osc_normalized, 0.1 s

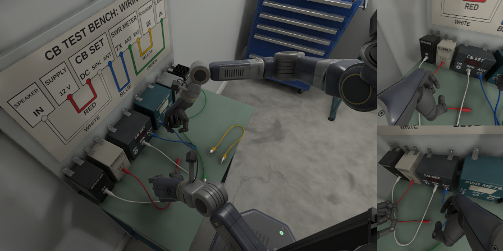R 522 -98 950, -42 58 -70, 88 7 -47, 12, tips 18 28 106, 17 66 108, 7 44 74, -10 40 66, -21 39 60. L 480 50 922, 36 -54 -76, -80 -60 5, 9, tips 17 -30 107, 18 -64 108, 6 -43 74, -10 -41 65, -21 -39 59. Base. Camera 270 278 1602, 29 -53 -80, -88 -47 -1

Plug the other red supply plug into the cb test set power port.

[0.000, 0.000, 0.000, 0.000, 0.000, 0.000, 0.75, 0.000, 0.000, 0.000, 0.000, 0.000, 0.000, 0.000, 0.000, 0.000, 0.000, 0.000, 0.000, 0.000, 0.000, 0.000, -0.032, -0.017, -0.028, 0.070, 0.027, -0.079, 0.82, 0.000, 0.000, 0.000, 0.000, 0.000, 0.000, 0.000, 0.000, 0.000, 0.000, 0.000, 0.000, 0.000, 0.000, 0.000, 0.000, 0.000, 0.000]
